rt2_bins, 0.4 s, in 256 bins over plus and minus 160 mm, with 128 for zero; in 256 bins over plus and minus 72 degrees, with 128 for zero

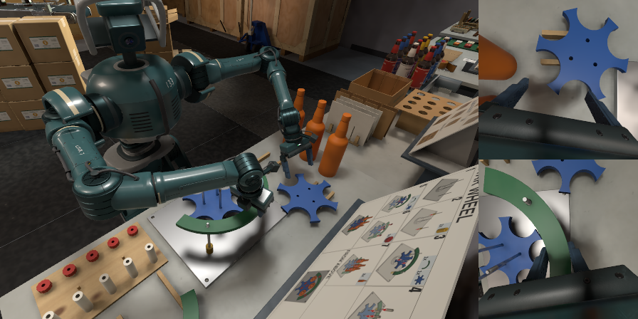R 509 24 130, -2 27 -96, 100 8 0, 37. L 490 341 63, 41 -4 -91, -26 -96 -7, 110. Base. Camera 765 -373 724, -48 59 -65, 76 65 3

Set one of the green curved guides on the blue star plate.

0 128 128 85 128 128 128 191 128 128 128 128 128 128 0 128 128 128
